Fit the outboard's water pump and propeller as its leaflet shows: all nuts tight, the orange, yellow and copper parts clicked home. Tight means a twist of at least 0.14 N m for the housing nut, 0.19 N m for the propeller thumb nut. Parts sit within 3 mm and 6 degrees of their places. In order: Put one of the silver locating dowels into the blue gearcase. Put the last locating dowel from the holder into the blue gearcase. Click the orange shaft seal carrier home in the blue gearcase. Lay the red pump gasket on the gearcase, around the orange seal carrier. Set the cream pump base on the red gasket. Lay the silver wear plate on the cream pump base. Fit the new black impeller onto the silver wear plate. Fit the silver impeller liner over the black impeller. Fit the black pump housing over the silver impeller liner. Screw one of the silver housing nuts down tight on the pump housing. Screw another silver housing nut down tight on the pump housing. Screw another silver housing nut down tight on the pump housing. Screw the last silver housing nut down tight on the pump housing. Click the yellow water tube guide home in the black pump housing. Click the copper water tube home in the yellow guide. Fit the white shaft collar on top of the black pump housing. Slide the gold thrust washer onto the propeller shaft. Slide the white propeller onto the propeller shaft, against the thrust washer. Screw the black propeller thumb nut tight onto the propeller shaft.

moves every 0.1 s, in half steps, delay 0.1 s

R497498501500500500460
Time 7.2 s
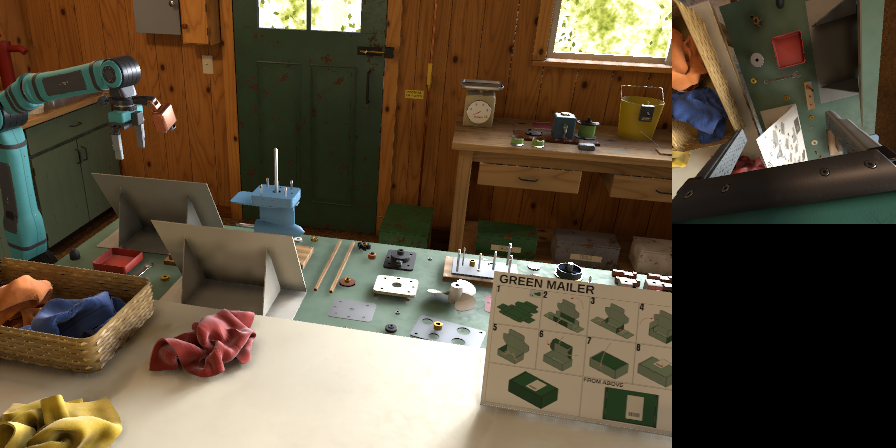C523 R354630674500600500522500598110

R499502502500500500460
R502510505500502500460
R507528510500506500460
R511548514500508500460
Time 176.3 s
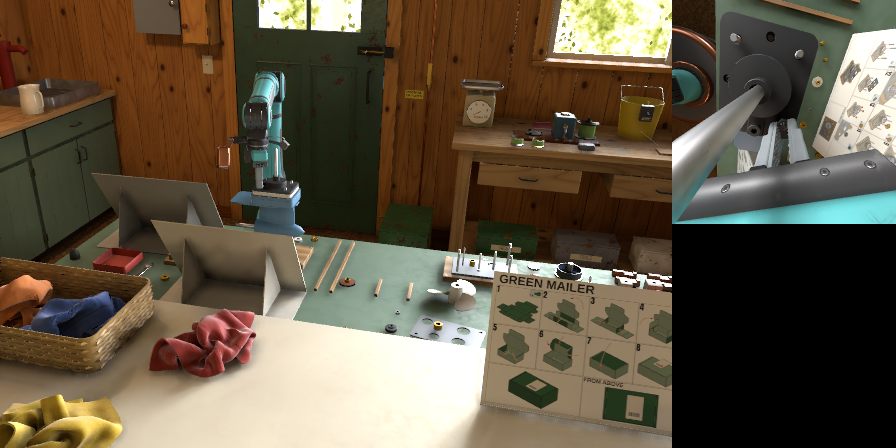C523 R444668708500600499501499400012

R500498504500596500500
R500498504500562500500
R501498503500518500500
R500498500500478500510
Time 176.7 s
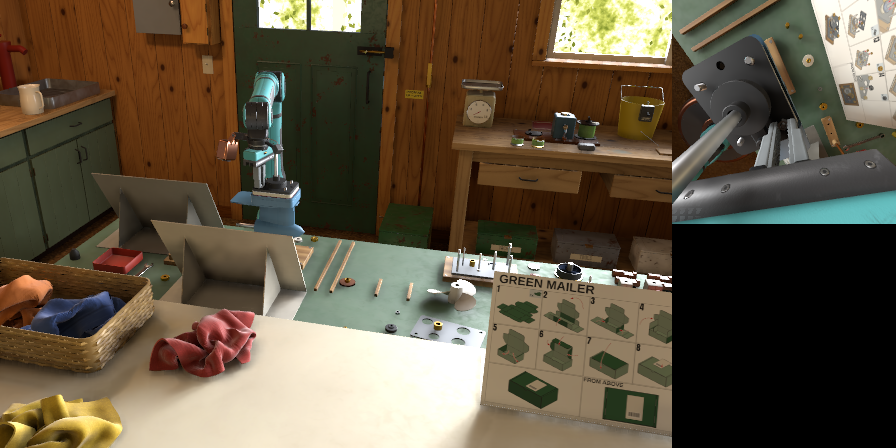C523 R444668709499600500457499410012

R500498500500432500505
R499498497500398500500
R499496497500378500500
R501496498500372500500
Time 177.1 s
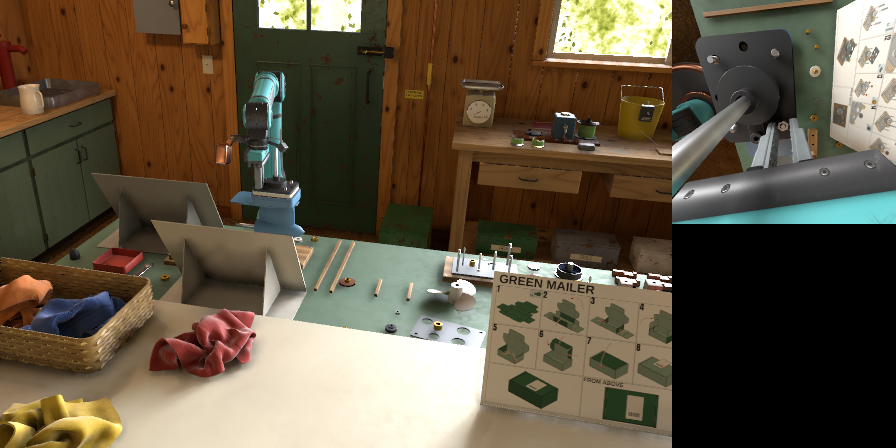C523 R444668708500600500512500401017

R503498499500372500500
R503498499500372500500
R503498499498372499500
R503498499498378499500
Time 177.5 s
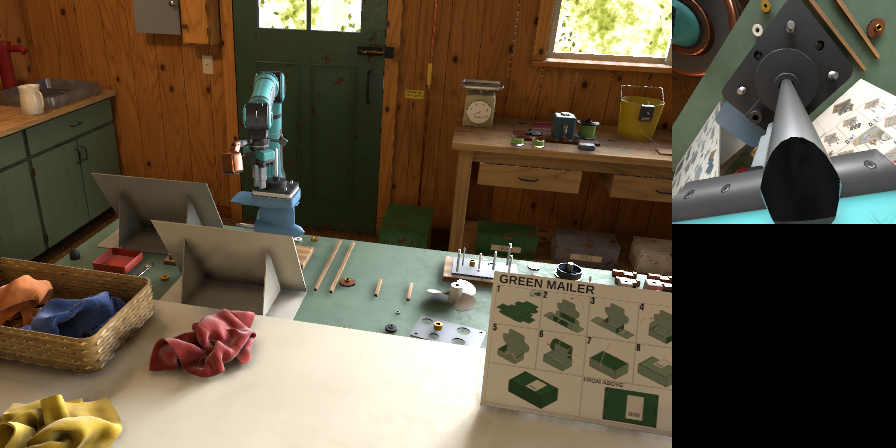C523 R445668707500600500582500442017

R504498502498404499500
R502498501500438500500
R499498502500482500500
R497498501500522500490
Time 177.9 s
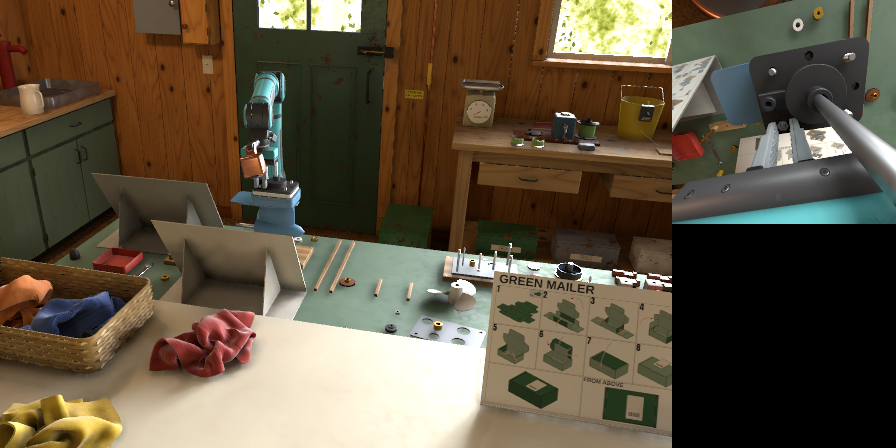C523 R445668707500600500599500485017

R497498503500568500500
R496498505500604500500
R496498505500624500500
R497498507500628500500
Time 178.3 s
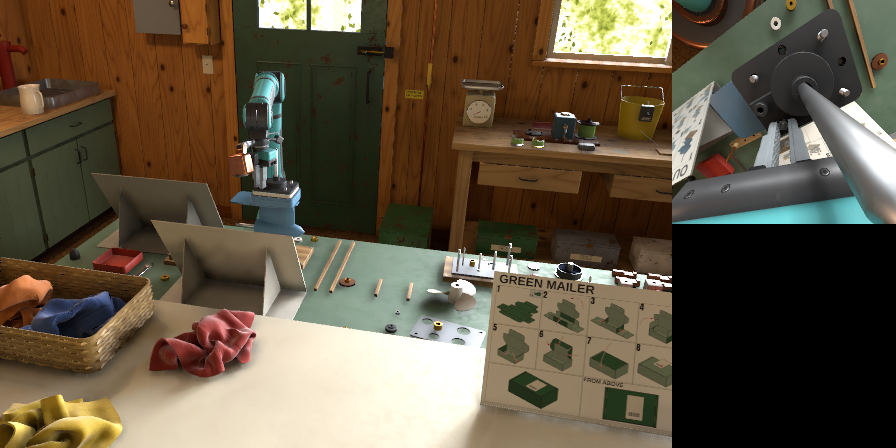C523 R444668707500600500575500433013

R497498507500628500500
R499498506500626500500
R499498506500626500500
R501498507500622500500
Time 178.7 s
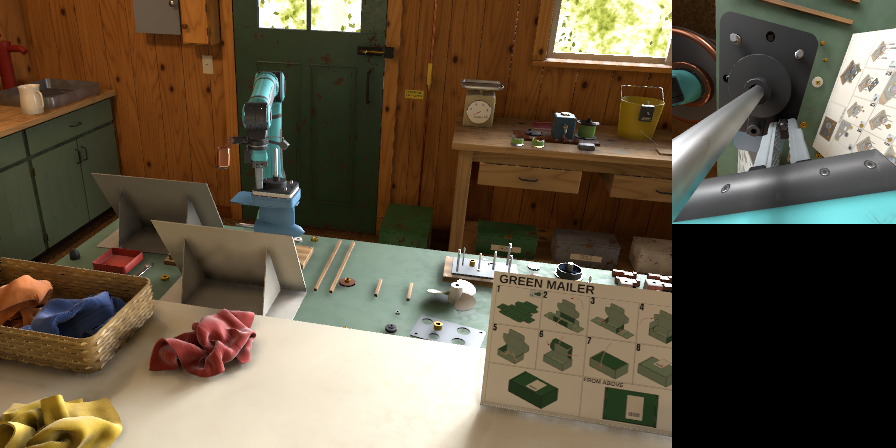C523 R444668708500600500501500400013

R502498505500598500500
R500498504500564500500
R501498503500518500500
R500498500500476500510
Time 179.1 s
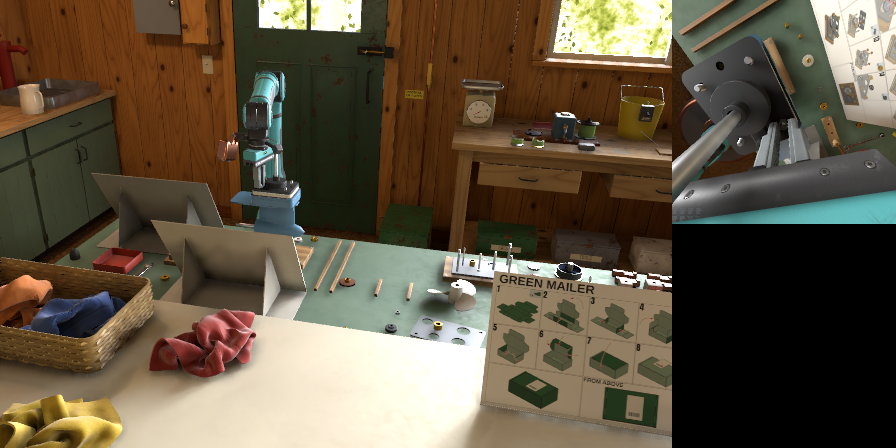C523 R444668709500600500456499410013

R500498500500430500504
R499498497500396500500
R499496497500378500500
R501496498500374500500
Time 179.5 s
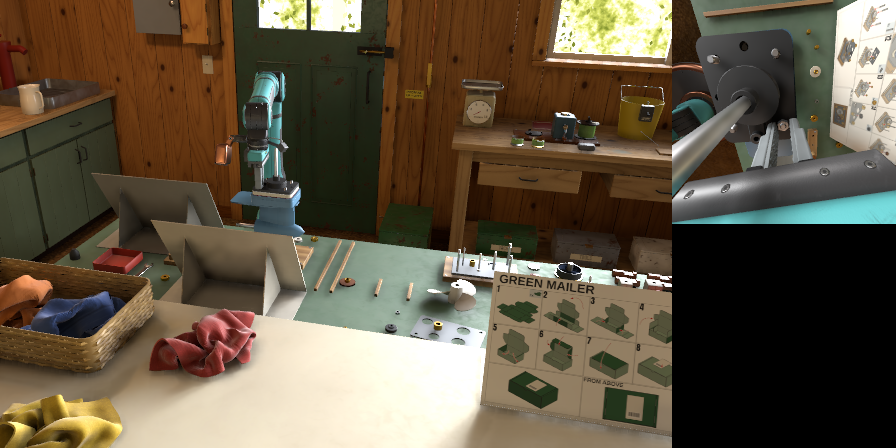C523 R444668708500600500512500401017

R503498499500372500500
R503498499498372499500
R503498499498372499500
R503498499498378499500
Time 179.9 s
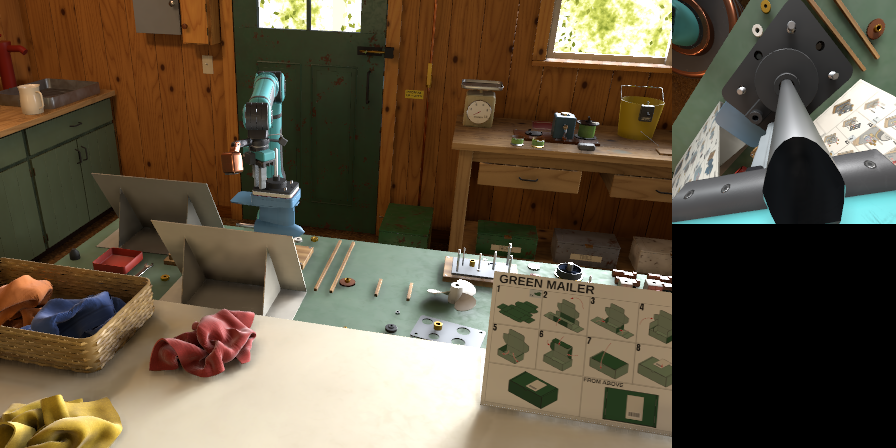C523 R445668707500600500582500442017

R502498501500404500500
R502498501500438500500
R501498503500482500500
R499498502498522499490
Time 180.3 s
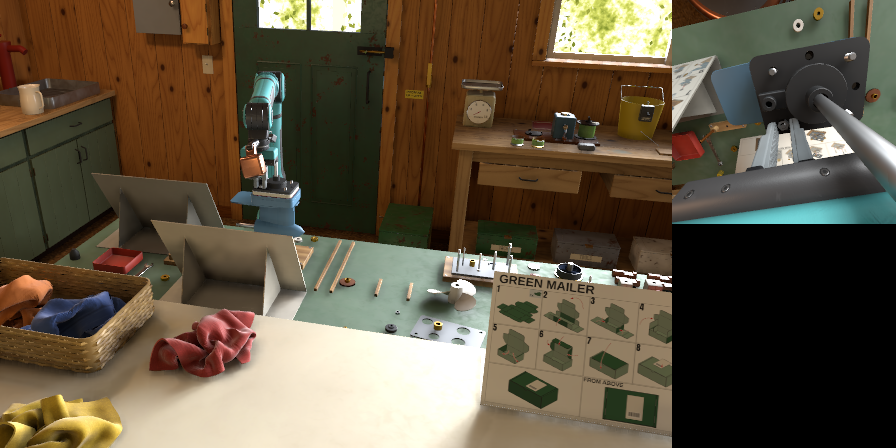C523 R445668707500600500599500485017

R497498503498570499500
R496498505500604500500
R496498505500622500500
R496498505500626500500
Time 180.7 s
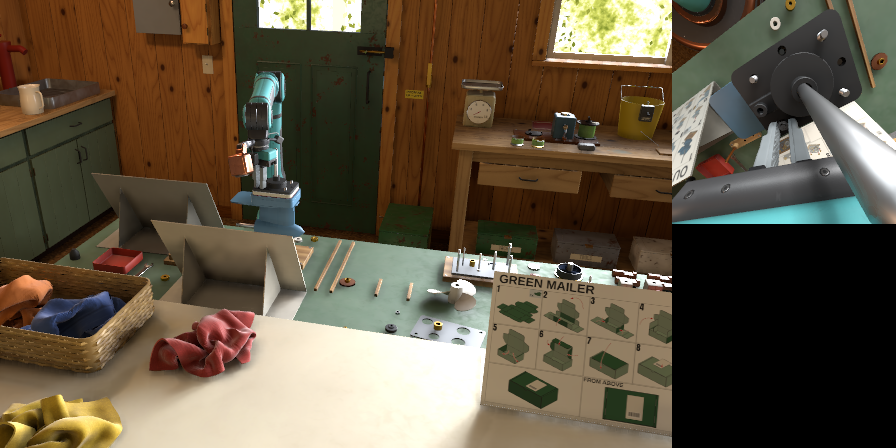C523 R444668707500600500575500434014

R498498505500628500500
R498498505500628500500
R499498506500628500500
R499498506500622500500
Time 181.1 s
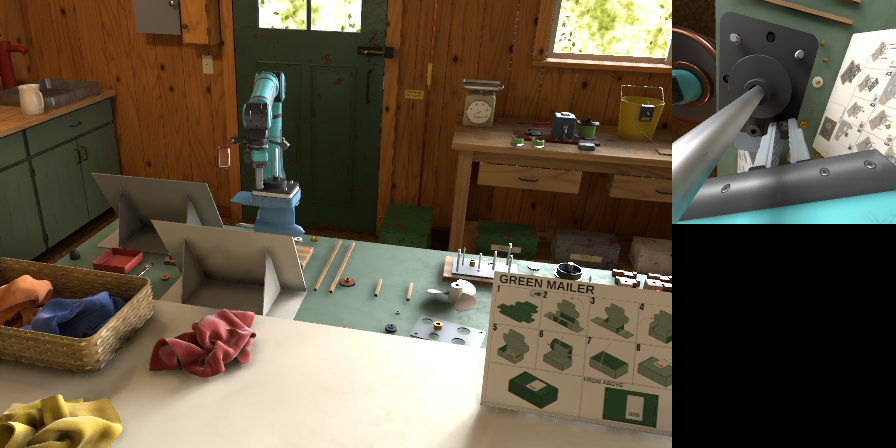C523 R444668708500600500501500400014

R500498504500596500500
R500498504500566500500
R501498503500534500500
hold
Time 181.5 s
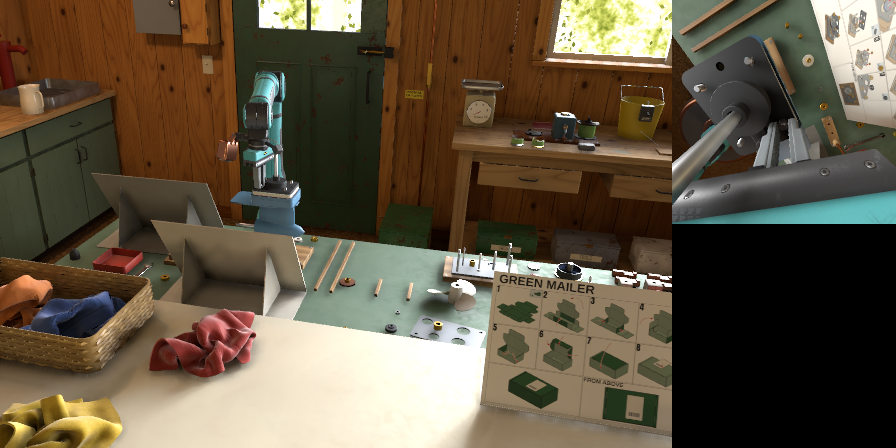C523 R444668709499600500453500412014

R499498502
hold
hold
R499498502500484500500
R500496500500464500510
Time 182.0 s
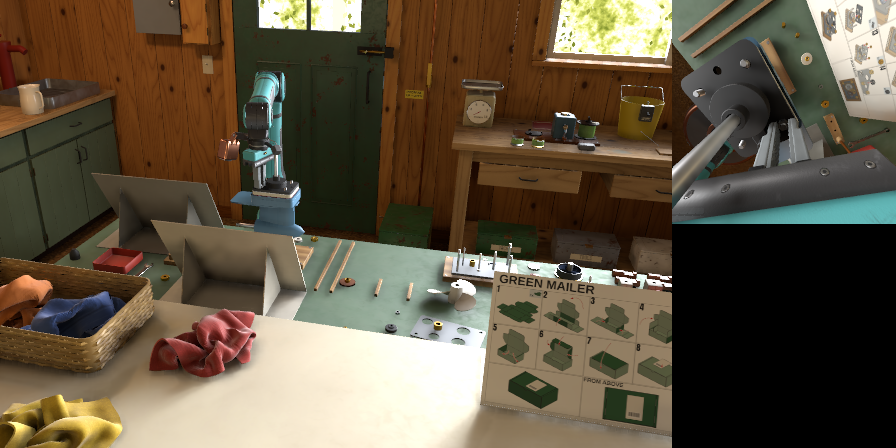C523 R444668709499600500455500411014

R498496499500428500503
R499496497500396500500
R499498497500378500500
R501498498500372500500
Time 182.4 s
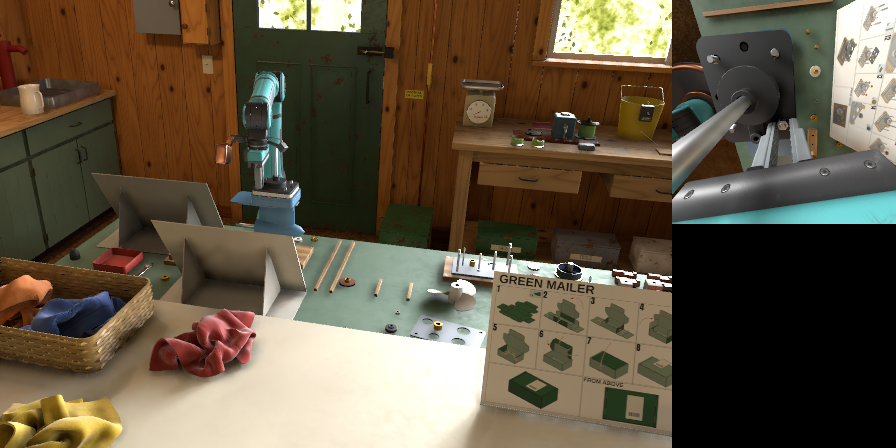C523 R444668708500600500512500401017

R503498499500372500500
R503498499498372499500
R503498499498374499500
R503498499498378499500
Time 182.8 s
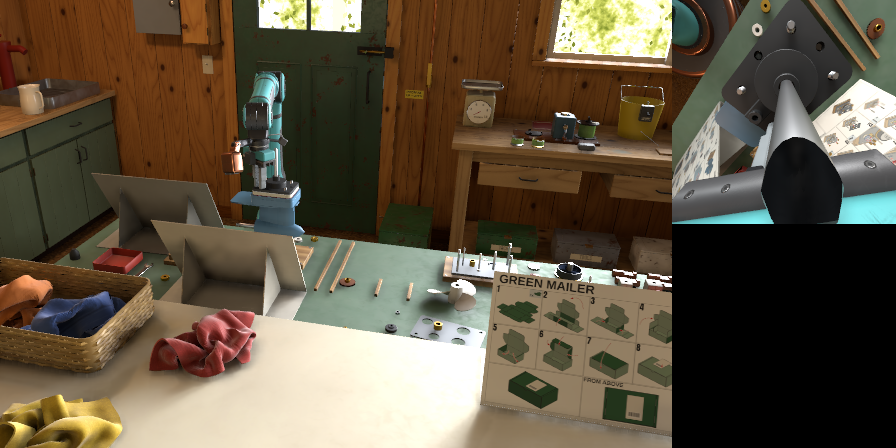C523 R444668707500600500582500442017

R502498501500404500500
R502498501500436500500
R501498503500482500500
R499498502500522500490
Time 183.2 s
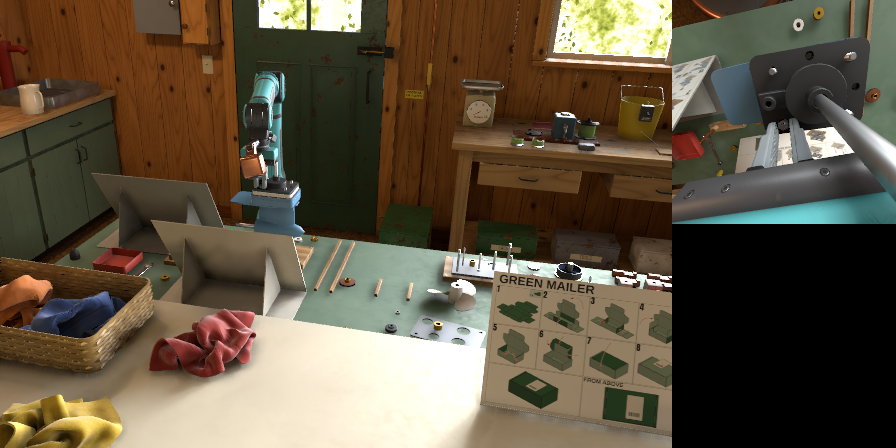C523 R445668707500600500599500485017

R497498503500570500500
R496498505498604499500
R496498505498624499500
R496498505500628500500
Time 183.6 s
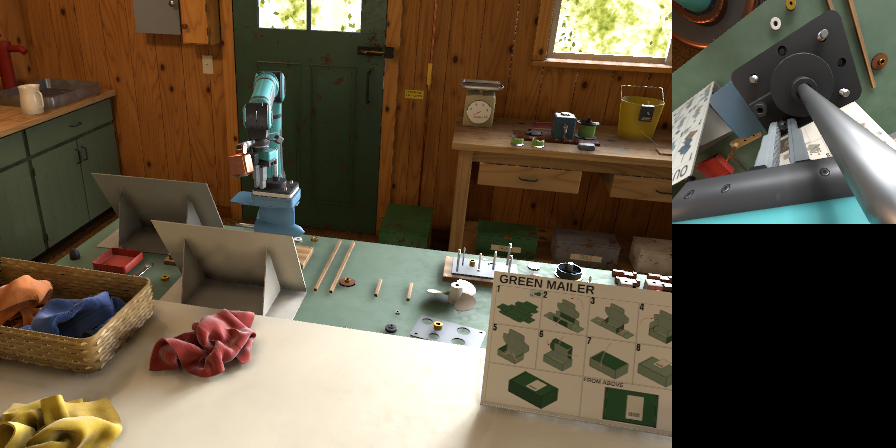C523 R444668707500600499575499434012

R497498507500628500500
R497498507500628500500
R499498506500626500500
R499498506500622500500
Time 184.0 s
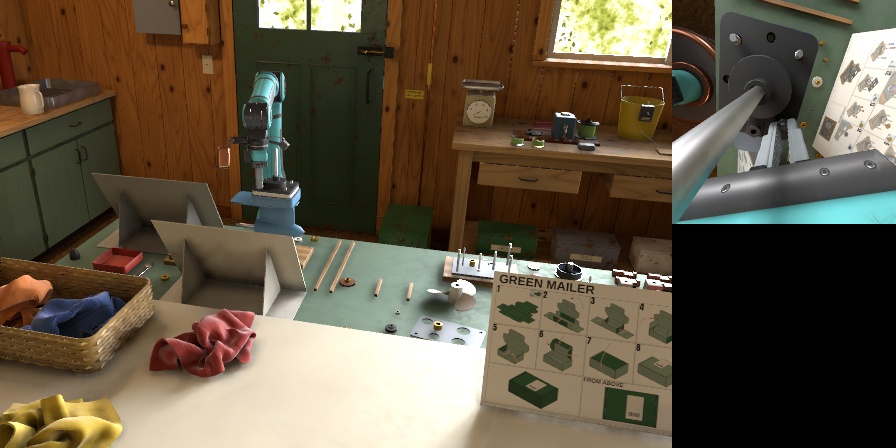C523 R444668708500600499501499400012

R500498504500596500500
R500498504500562500500
R501498503500518500500
R500498500500478500510
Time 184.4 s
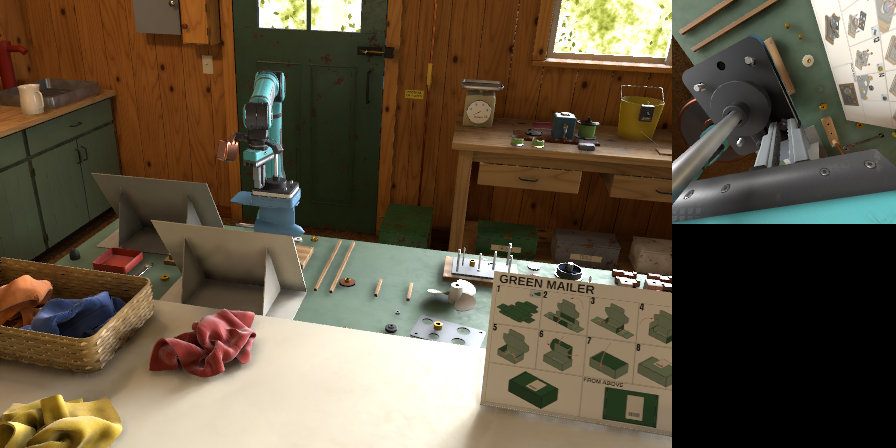C523 R444668709499600499456499410012

R498498499500432500505
R499498497500396500500
R501498498500378500500
R501498498500372500500
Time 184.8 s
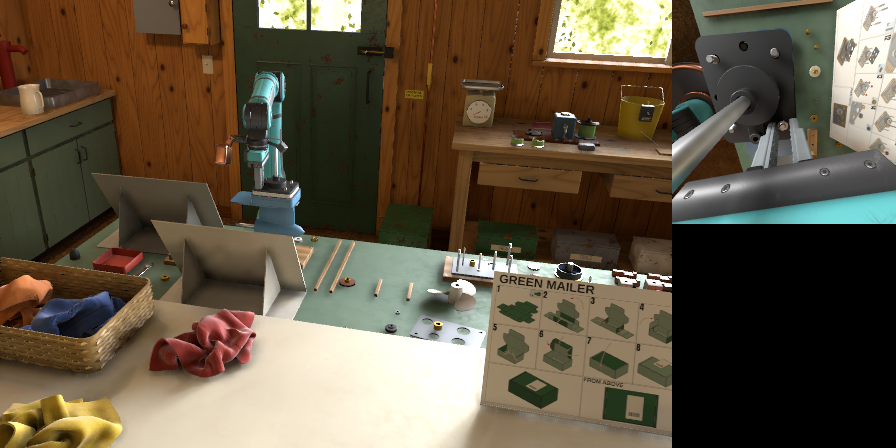C523 R444668708500600500512500401017

R501498498500372500500
R503496499500372500500
R503498499498374499500
R504498500498378499500
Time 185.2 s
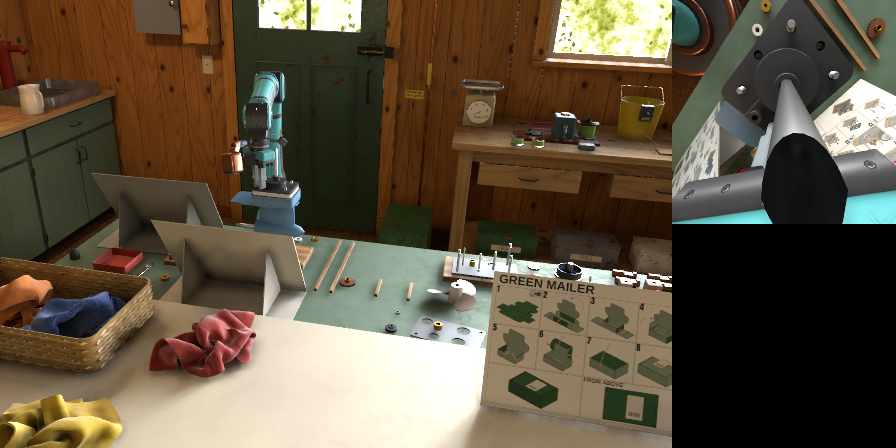C523 R445668707500600500582500442017

R502498501498404499500
R502498501500436500500
R499498502500482500500
R499498502500522500490
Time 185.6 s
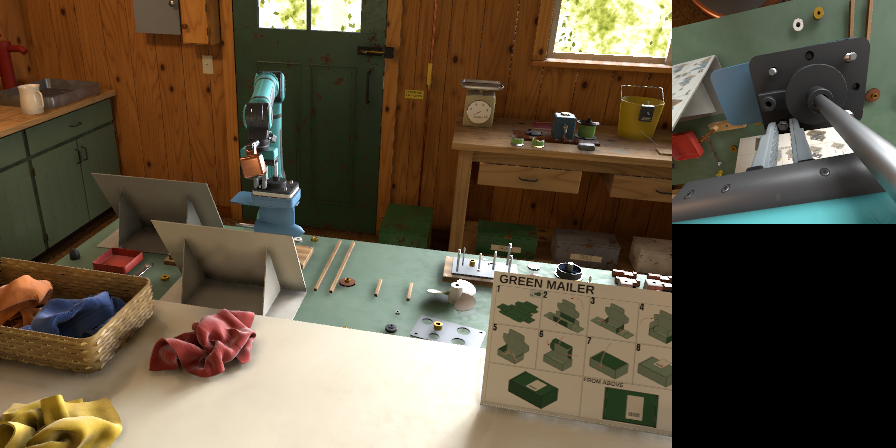C523 R445668707500600500599500485017

R497498503500570500500
R496498505500604500500
R496498505500622500500
R497498507500628500500
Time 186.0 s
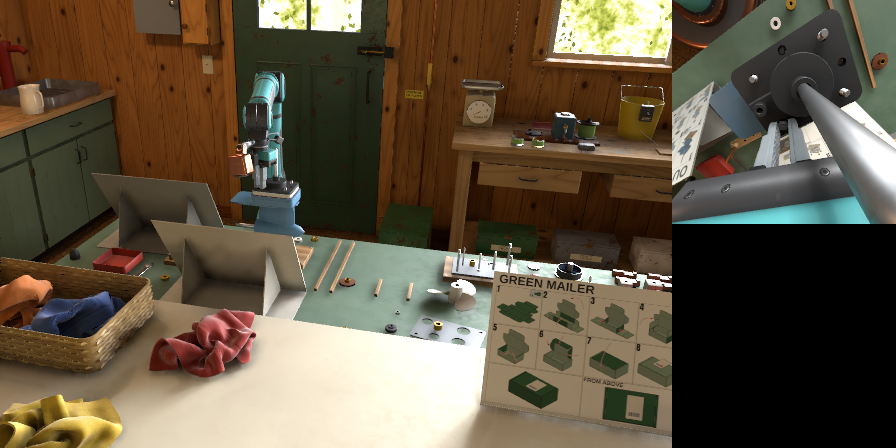C523 R444668707500600500575500434013

R497498507500628500500
R499498508500628500500
R499498506500626500500
R501498507500622500500
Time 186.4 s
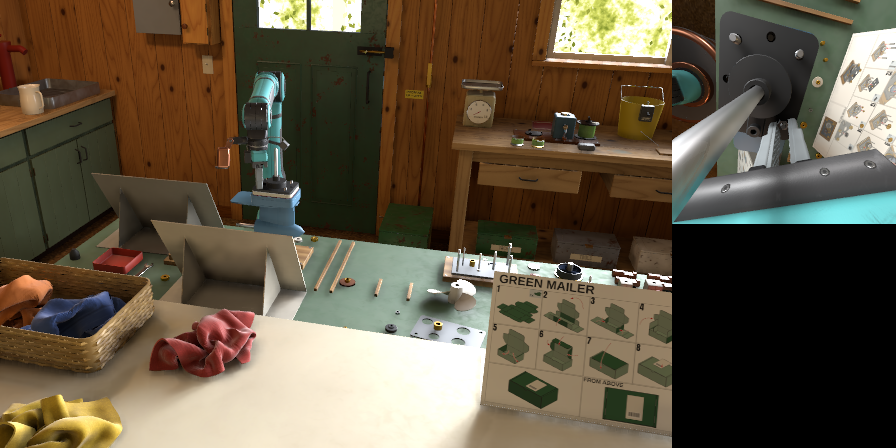C523 R444668708500600499501499400013

R502498505500596500500
R500498504500562500500
R501498503500518500500
R500498500500478500510
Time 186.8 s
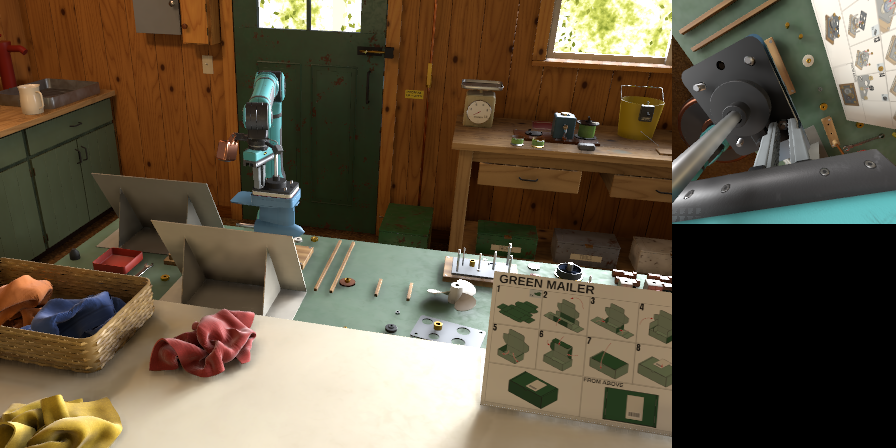C523 R444668709500600499457499410013

R500498500500432500504
R499498497500396500500
R499496497500378500500
R501496498500374500500
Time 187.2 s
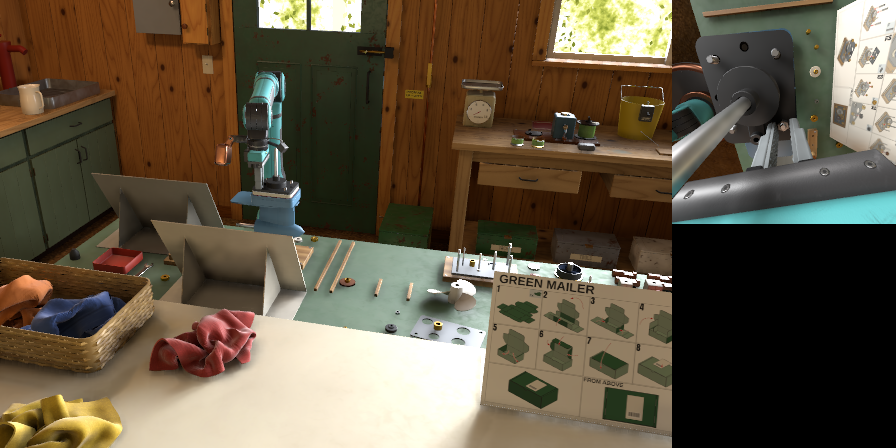C523 R444668708500600500512500401017

R503498499500372500500
R503498499500372500500
R503498499500372500500
R503498499498378499500
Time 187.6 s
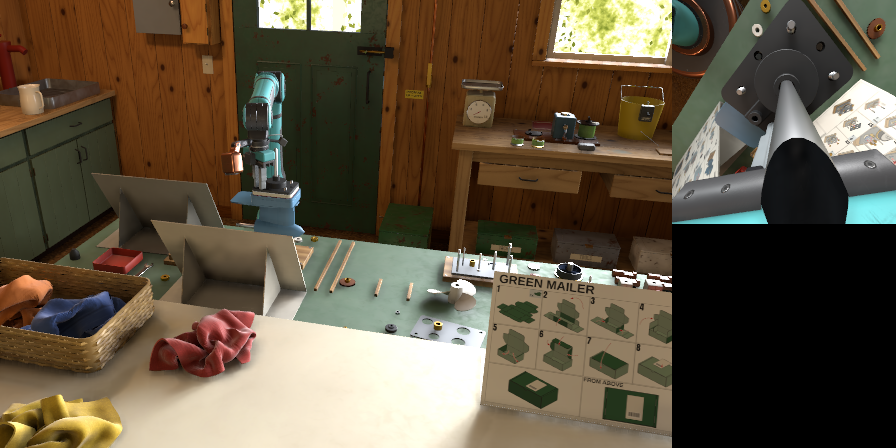C523 R445668707500600500582500442017

R502498501498404499500
R502498501498438499500
R499498502500482500500
R499498502500522500490
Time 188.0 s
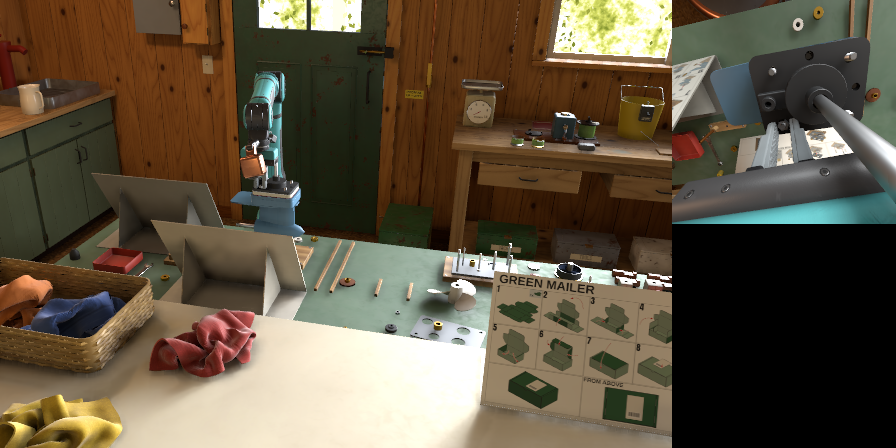C523 R445668707500600500599500485017

R497498503500568500500
R496498505500604500500
R496498505500622500500
R497498507498628499500
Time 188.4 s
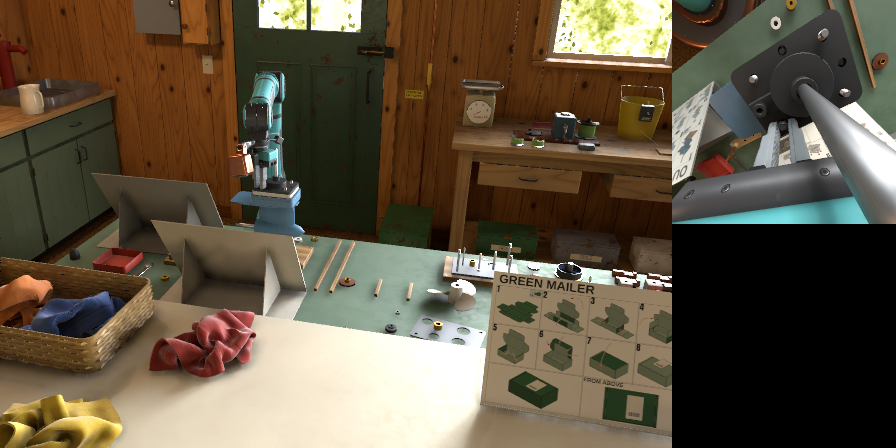C523 R444668707500600500575500434014

R497498507500628500500
R499498508500628500500
R499498506500626500500
R499498506500622500500
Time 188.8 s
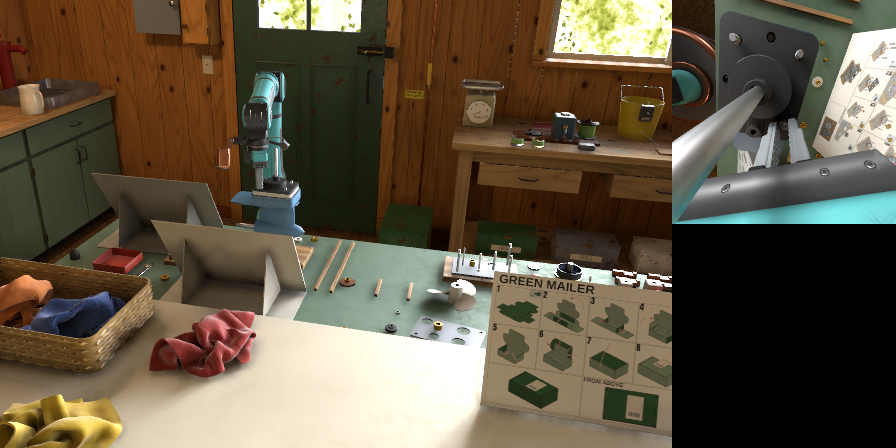C523 R444668708500600499501499400014

R500498504500596500500
R500498504500566500500
R501498503500534500500
hold
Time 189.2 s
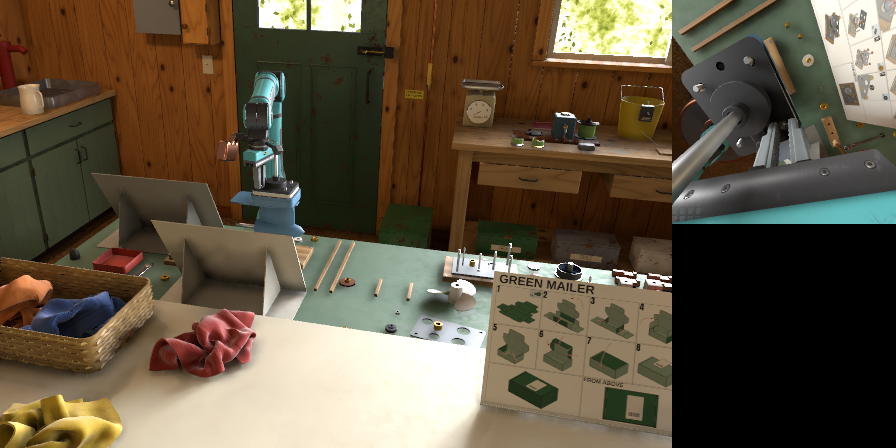C523 R444668709499600500453499412014

hold
hold
R499498502500484500500
R500496500500462500510
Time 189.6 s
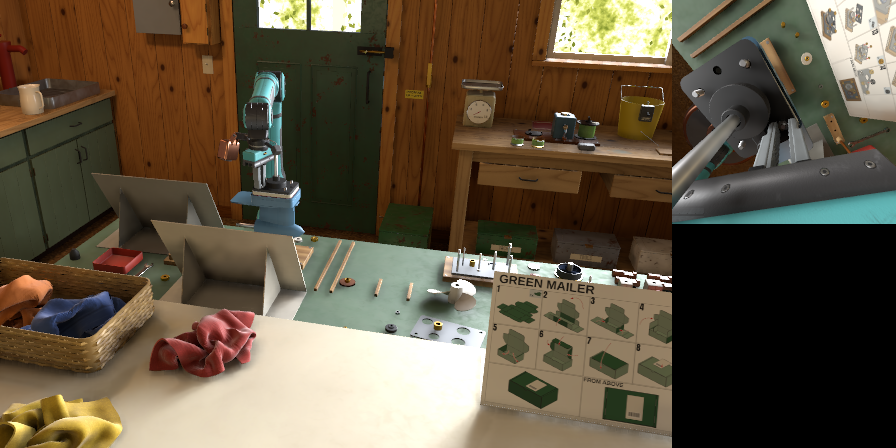C523 R444668709499600500455499411014

R498496499500426500503
R499498497500398500500
R498498499500378500500
R501498498500374500500
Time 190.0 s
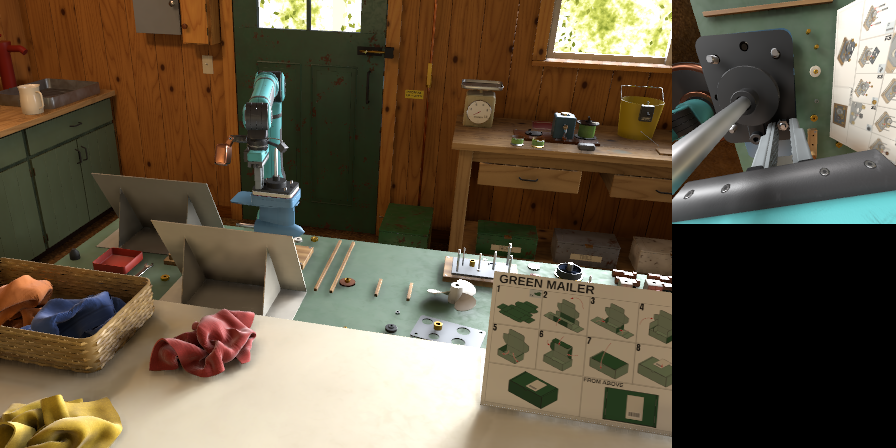C523 R444668708500600500512500401017

R503498499500372500500
R503498499500372500500
R503498499498372499500
R503498499498378499500
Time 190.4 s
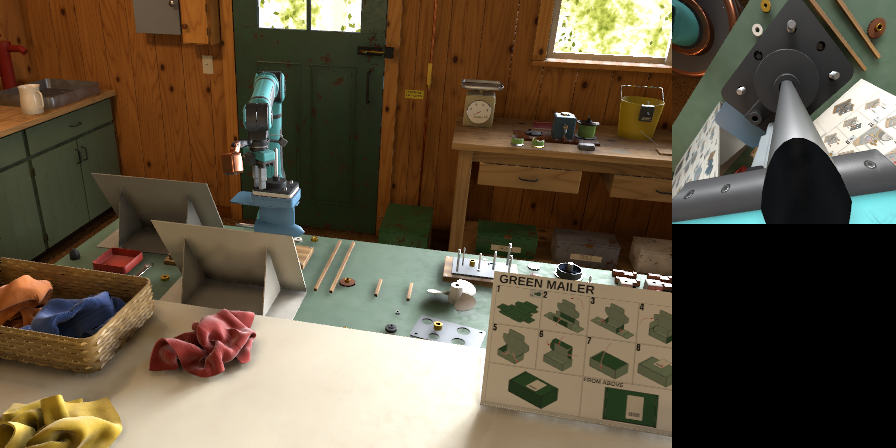C523 R444668707500600500582500442017

R502498501498404499500
R502498501500438500500
R501498503500482500500
R499498502500522500490
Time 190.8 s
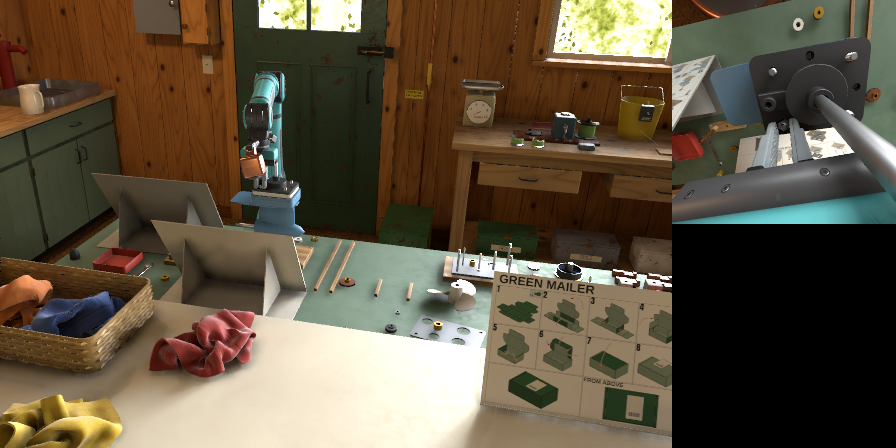C523 R445668707500600500599500485017

R497498503500568500500
R496496505500604500500
R496496505500624500500
R496496505500628500500
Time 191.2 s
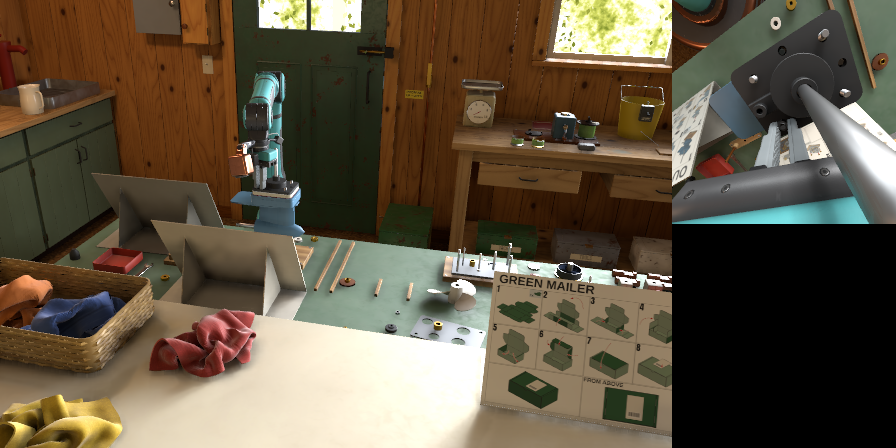C523 R444668707500600500575500433012

R498496505500628500500
R498498505500626500500
R499496506500626500500
R499496506500622500500
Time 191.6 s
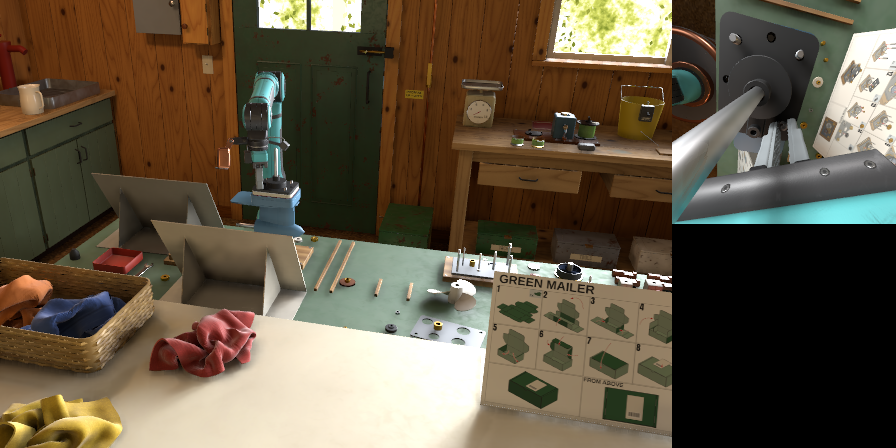C523 R444668708500600500501500400012

R499496506500598500500
R500496504500566500500
R501496503500534500500
R499496502
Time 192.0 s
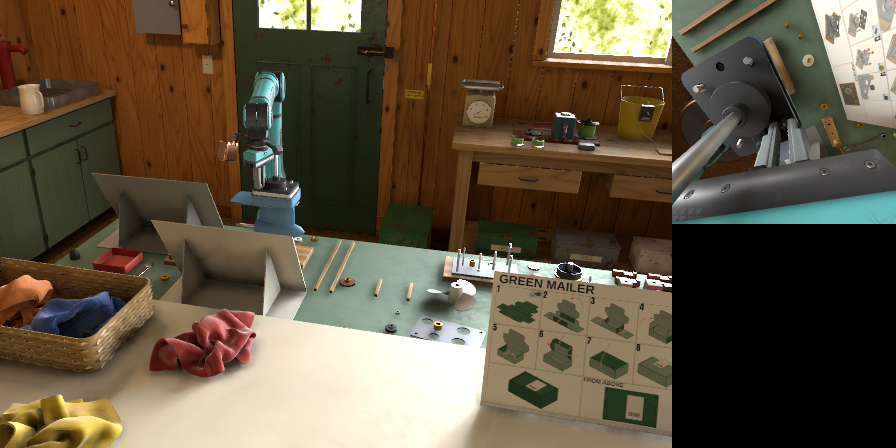C523 R444668709500600500453500412012

hold
hold
R499496502500486500500
R499496502500468500510
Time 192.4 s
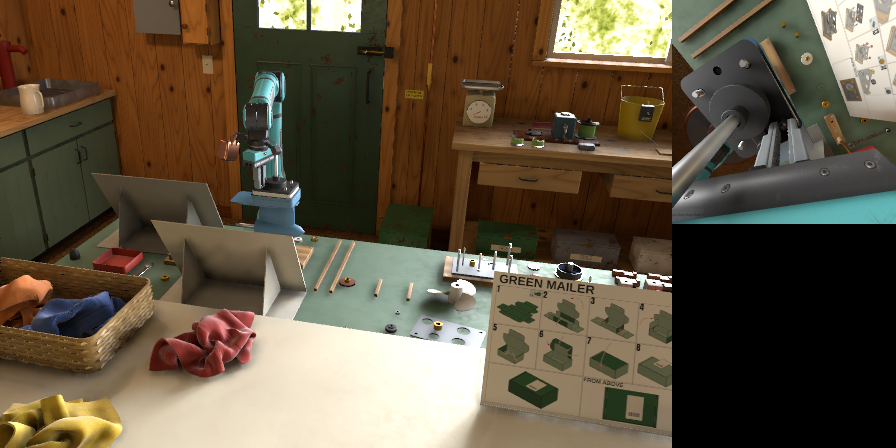C523 R444668709500600500454500411012

R498496499500434500505
R499496497500400500500
R499498497500378500500
R501498498498378499500
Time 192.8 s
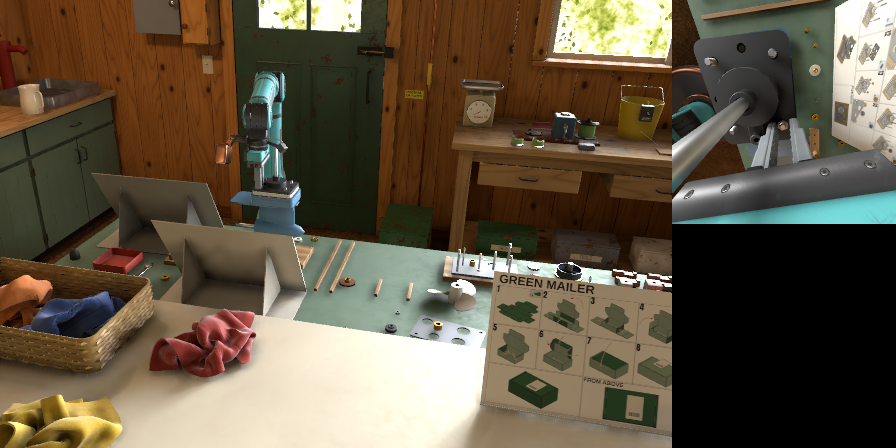C523 R444668708500600500509500400017

R500498500498408499500
R500498500498444499500
R499498502500484500500
R499498502500518500490
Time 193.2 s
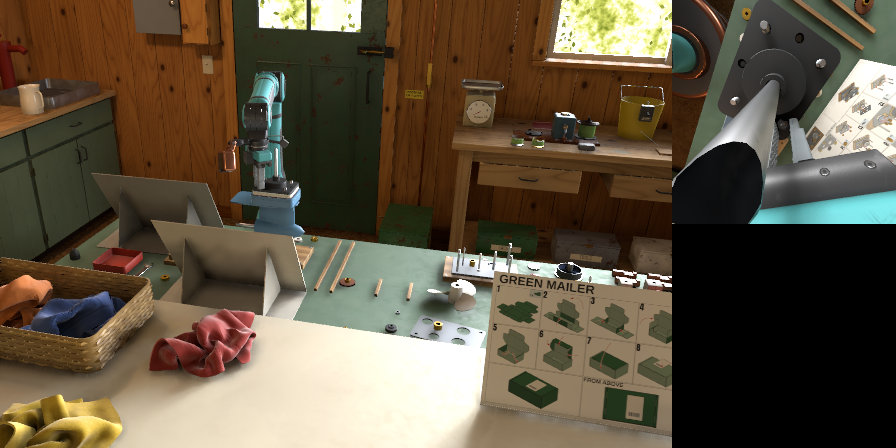C523 R444668707500600500550500414017

R500498504500564500500
R499498506500600500500
R499498506500622500500
R501498507500622500500
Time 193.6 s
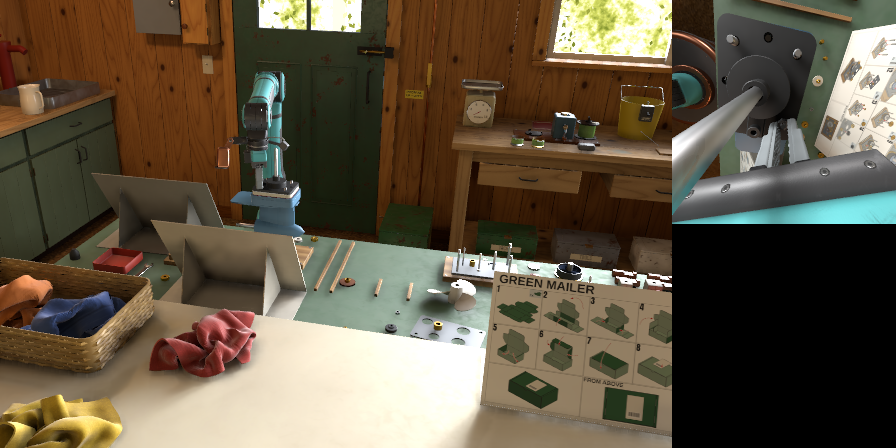C523 R444668708500600500498500400012

R500498504500594500500
R500498504500560500500
R501498503500528500500
hold
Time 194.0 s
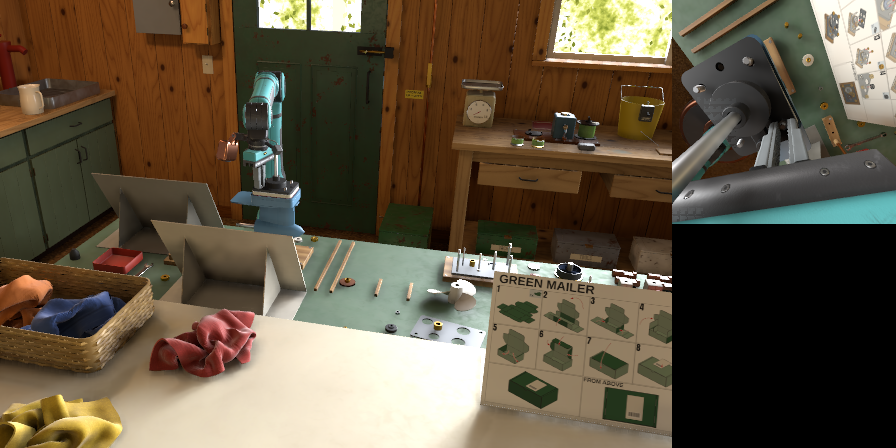C523 R444668709500600500453500412012

hold
hold
R500498500500488500500
R500498500500470500510
R499498497500434500505
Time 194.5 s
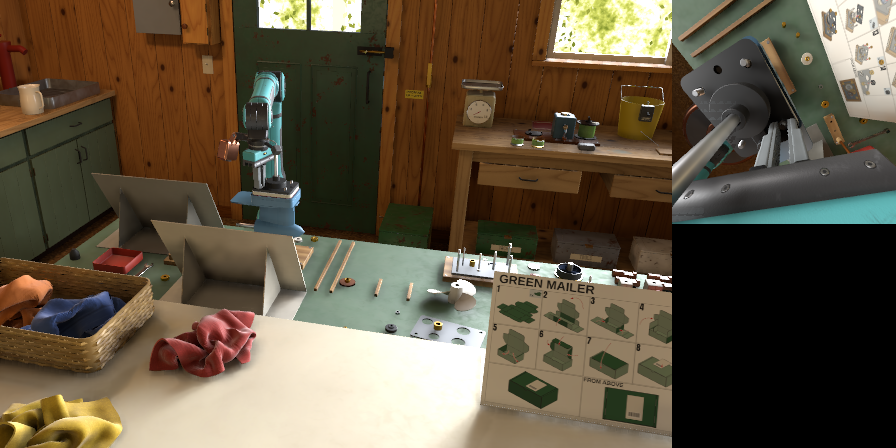C523 R444668709500600500456500410012

R499498497500400500500
R499498497500378500500
R500498500498378499500
R500498500498406499500
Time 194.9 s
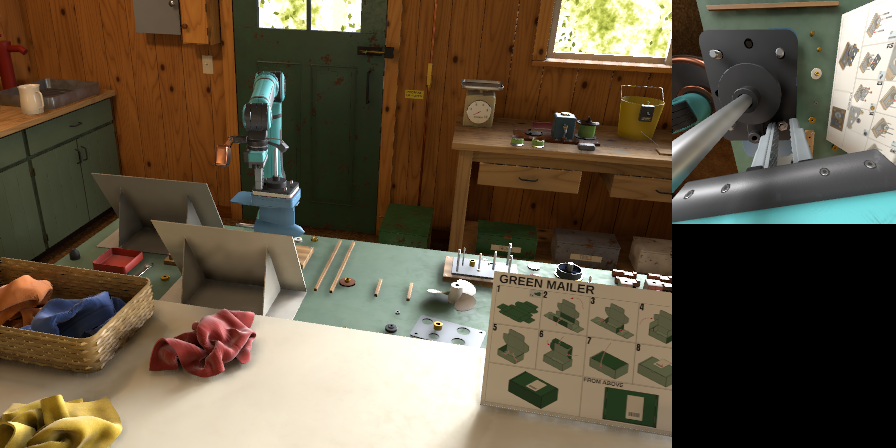C523 R444668708500600500519500402017

R502498501498444499500
R501496503500488500500
R499498502500526500490
R498498504500570500500
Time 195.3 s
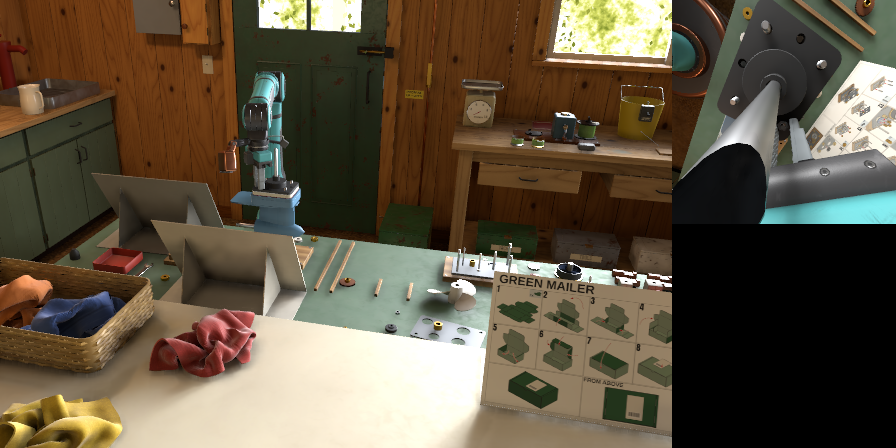C523 R444668708500600500548500412017

R498498505500598500500
R498498505500592500500
R498498504500566500500
R498498504500534500500
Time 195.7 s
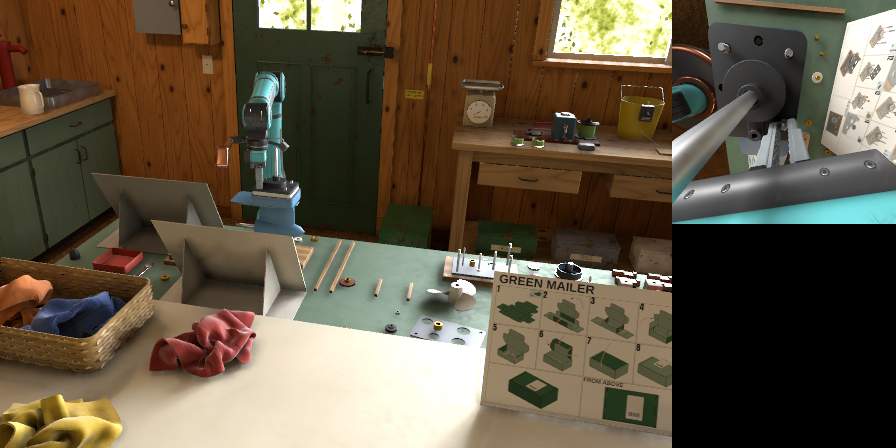C523 R444668708500600500496500400013

hold
R499498502
hold
hold
R499498502499502502510
